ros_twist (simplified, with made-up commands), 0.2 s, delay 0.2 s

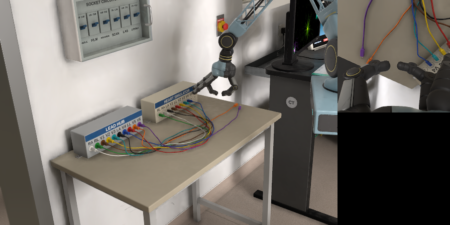R 575 -423 78, 16 -1 -99, 96 22 15, 16, tips 0 -21 157, 30 125 157, 0 18 160, -30 123 159. Base. Camera 260 1490 799, 27 -88 -38, -96 -27 -6

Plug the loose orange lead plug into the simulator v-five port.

twist: {linear: {x: -0.104, y: -0.079, z: -0.016}, angular: {x: -0.01, y: 0.16, z: -1.04}}
gripper: {position: 0.016}
thumb: {thumb_x: 0.000, thumb_y: 0.000, thumb_z: 0.000}
index: {index_x: 0.000, index_y: 0.000, index_z: 0.000}
middle: {middle_x: 0.000, middle_y: 0.000, middle_z: 0.000}
ring: {ring_x: 0.000, ring_y: 0.000, ring_z: 0.000}
cmd_vel: {linear: {x: 0.000, y: 0.000}, angular: {z: 0.00}}
